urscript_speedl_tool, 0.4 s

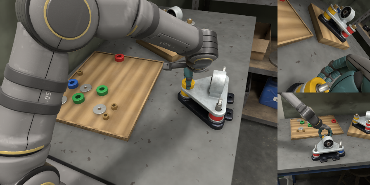R 131 442 528, 0 100 1, 17 -1 99, 31, tips 13 17 104, 21 61 105, 5 61 105. Base. Camera 516, -4 67 74, 100 6 0

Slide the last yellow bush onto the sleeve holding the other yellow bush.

speedl(in_tool([-0.001, 0.002, -0.019, -0.02, -0.01, 0.00]), a=5)
rq_move(148)
set_thumb([-0.008, -0.085, 0.030])
set_index([0.005, 0.045, 0.013])
set_middle([0.000, 0.045, 0.015])
set_base([0.000, 0.000, 0.000])
